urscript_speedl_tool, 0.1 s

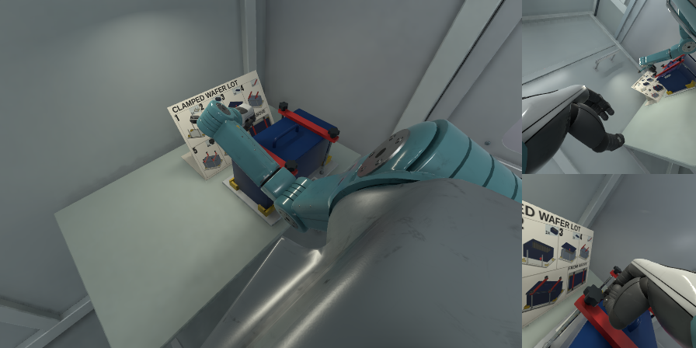R -50 463 604, 9 94 33, 51 -33 80, 0, tips 21 44 80, 17 51 126, 6 43 75. L -370 379 -165, -2 76 64, 9 64 -76, 40, tips 15 -20 124, 22 -74 125, 4 -74 125. Base. Head -54 49. Camera 1415, 0 75 66, 100 0 0

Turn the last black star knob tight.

speedl(in_tool([0.049, -0.064, -0.023, 0.01, 0.09, -0.23]), a=5) # right
rq_move(255) # right
set_thumb([0.000, 0.000, 0.000]) # right
set_index([-0.001, -0.021, 0.002]) # right
set_middle([0.000, 0.000, 0.000]) # right
speedl(in_tool([0.000, 0.000, 0.000, 0.00, 0.00, 0.00]), a=5) # left
rq_move(149) # left
set_thumb([0.000, 0.000, 0.000]) # left
set_index([0.000, 0.000, 0.000]) # left
set_middle([0.000, 0.000, 0.000]) # left
set_base([0.000, 0.000, 0.00])
set_head([0.00, 0.00])
